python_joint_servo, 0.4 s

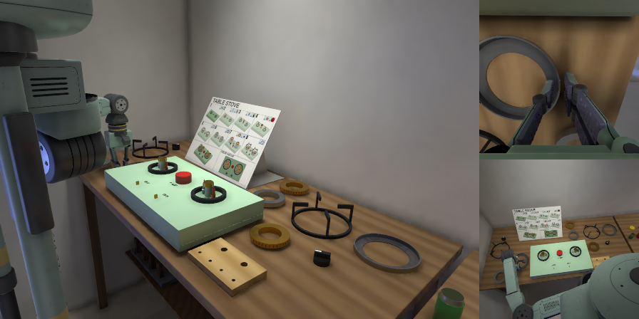R joints -96 90 88 95 90 92 102, 584 401 23, 0 0 -100, -98 20 0, 17. Torso joints 618. Base. Camera -51 -640 445, 76 57 -31, 61 -79 3
arm.servo_j([-1.672, 1.570, 1.537, 1.661, 1.568, 1.602, 1.787])
arm.gripper.move(0.017)
torso.move(0.618)
base.move(0.000, 0.000, 0.000)

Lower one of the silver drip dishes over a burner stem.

arm.servo_j([-1.673, 1.567, 1.541, 1.662, 1.572, 1.598, 1.787])
arm.gripper.move(0.000)
